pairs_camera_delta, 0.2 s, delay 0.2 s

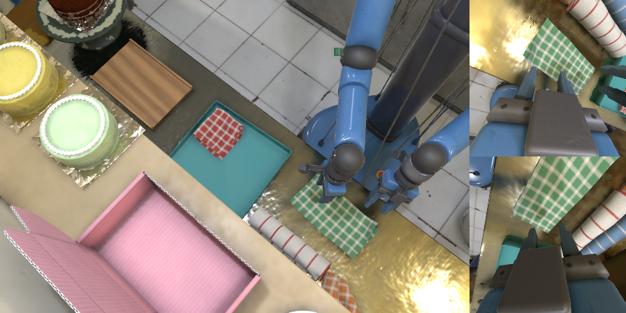R 259 102 1164, -7 43 90, 2 90 -43, 45. L 410 141 1147, -34 62 71, -91 -40 -8, 44. Base. Camera 2078, -5 -33 -94

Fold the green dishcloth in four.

R: position x=+5 y=+23 z=+0 rotation rx=+1.3 ry=-4.5 rz=-12.1 | L: position x=-12 y=-8 z=+14 rotation rx=-3.2 ry=+4.9 rz=+5.4 grip=+3 | base forward=+0 left=+0 turn_left=+0.0
